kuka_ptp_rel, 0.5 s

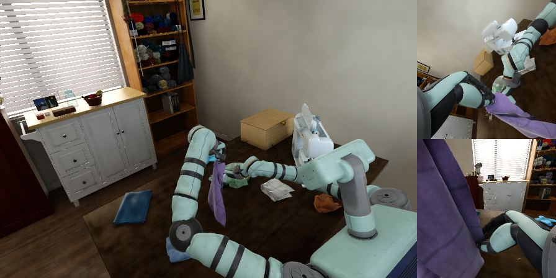R joints 93 28 -45 82 64 -62 97, 683 121 162, 2 75 -66, 99 5 9, 14, tips 13 26 104, 18 52 105, 4 53 105. L joints 116 64 -47 84 132 -94 18, 619 124 338, 16 -8 -98, -47 87 -14, 0, tips 12 -36 104, 18 -42 105, 2 -39 106. Torso joints 76. Base. Camera -24 540 845, 76 -44 -47, -54 -84 -8

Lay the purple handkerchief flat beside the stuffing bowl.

R: PTP_REL {A1 -0.28, A2 0.02, A3 -0.07, A4 0.91, A5 -0.49, A6 -0.44, A7 0.91}
R: GRIP(12.2)
R: SET_thumb({thumb_x 0.5, thumb_y -0.4, thumb_z 0.1})
R: SET_index({index_x 0.0, index_y 0.6, index_z 0.1})
R: SET_middle({middle_x 0.0, middle_y -1.3, middle_z 0.5})
